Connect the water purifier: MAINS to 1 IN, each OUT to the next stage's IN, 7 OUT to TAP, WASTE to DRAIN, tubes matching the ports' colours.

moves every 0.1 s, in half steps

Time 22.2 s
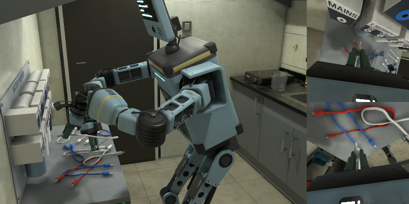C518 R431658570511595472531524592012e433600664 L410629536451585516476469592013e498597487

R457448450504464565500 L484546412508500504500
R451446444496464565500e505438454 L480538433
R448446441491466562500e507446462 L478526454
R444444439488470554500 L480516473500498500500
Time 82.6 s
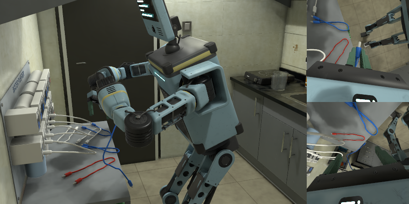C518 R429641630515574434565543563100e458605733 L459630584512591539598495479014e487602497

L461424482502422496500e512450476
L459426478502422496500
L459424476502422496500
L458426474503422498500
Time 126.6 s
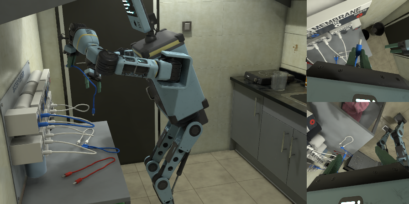C518 R399637740509579439552548571100e442597835 L384585678466593517536496593014e445568614

R499498496 L540482453507456502500
R494496489 L541502452508456501500e526500448
R488490477 L543520450508456501500
R483490458 L541538452507458502500
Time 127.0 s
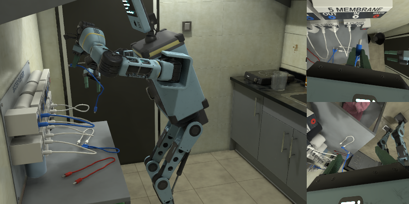C518 R398635738509579439552548571100e439598833 L393584667460591510504491599014e451568602

R481498442500500497500e453514458 L538552457506462501500
R486512428500502490500 L532564463506468501500
R491526422498504481500 L526566471504474502500
R503546420496506468500 L517568480503482500500
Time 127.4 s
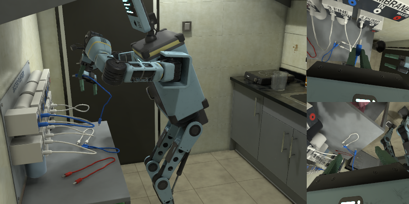C518 R395638723514578439556544570100e428604822 L400597659456590503480487597014e456576593

R516562425495510456500 L510562490502490499500
R524570429491512444500 L505558496
R525570434488512437500 L502552499500498500500
R523564440488512437500 L500544500
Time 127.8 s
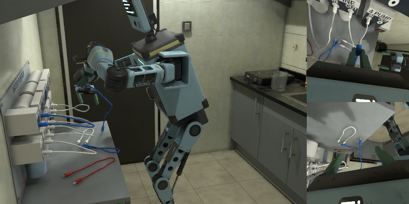C518 R399652707538563433575522563100e423616808 L401610658457590502475486596014e457583590

R519550448489510448500 L500534500e505512494
R512534463490508463500 L500524500
R508524477492506476500 L500516500
R503514488495504486500 L500510500
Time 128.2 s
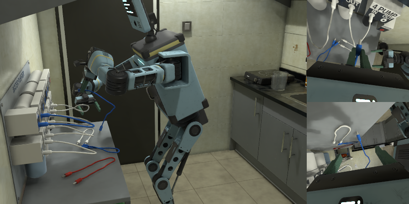C518 R403660699551544426582501557100e424626799 L401616658457590501475486596014e458585590

L500504500
hold
R501500502
hold
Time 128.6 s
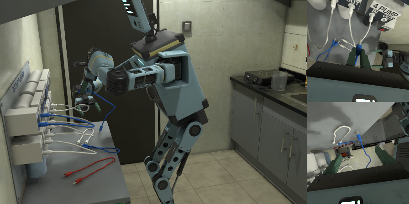C518 R403661698551542425582500557100e424627798 L401616658457590502475486596014e458586590

R505502496504498502460
R510506487508494507460
R521514474515488516460e478482481
R534524459525482526460
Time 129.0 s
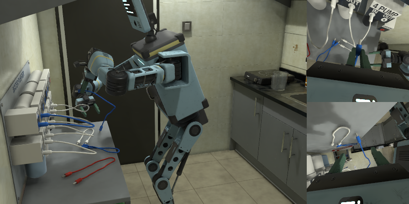C518 R405663695552549430580501560070e422626796 L401616658457590501475486596014e458586590

R545530446531478534468
R548536441532478536500
R546540445527480532500
R541542454519484526500
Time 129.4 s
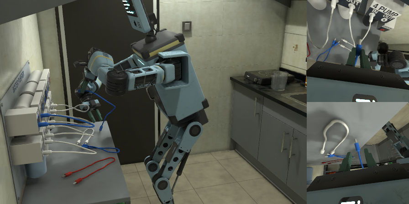C518 R415670683546575452568505573038e415621783 L401616658457590501475486596014e458586590

R530538467511492514500
R520532477505496506500
R512524486
R508516491
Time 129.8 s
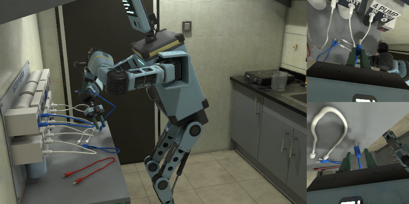C518 R420677678542580458564506576038e415623775 L401616658457590502475486596014e458586590

R503508498
hold
hold
R500500500500500500462
hold
